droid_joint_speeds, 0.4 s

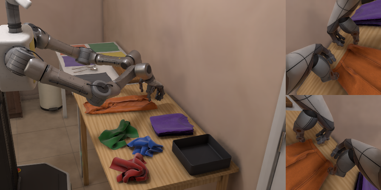R joints 60 16 -50 66 38 -66 32, 796 -10 841, -6 -3 -100, 93 36 -7, 39, tips 14 23 134, 25 78 135, 7 78 136, -11 79 131. L joints 54 26 -46 77 41 -68 28, 781 99 841, -7 2 -100, -92 38 7, 39, tips 14 -23 134, 25 -79 135, 7 -78 135, -12 -79 132. Torso joints 698. Base. Camera 280 -1733 1747, 23 87 -44, 97 -23 4

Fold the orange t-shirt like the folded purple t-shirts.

[0.00, -0.01, 0.00, -0.01, 0.00, 0.01, 0.00, 0.62, 0.000, 0.000, 0.000, 0.000, 0.000, 0.000, 0.000, 0.000, 0.000, 0.000, 0.000, 0.000, 0.02, -0.01, 0.00, -0.07, 0.00, 0.02, 0.00, 0.62, 0.000, 0.000, 0.000, 0.000, 0.000, 0.000, 0.000, 0.000, 0.000, 0.000, 0.000, 0.000, 0.000, 0.000, 0.000, 0.000]
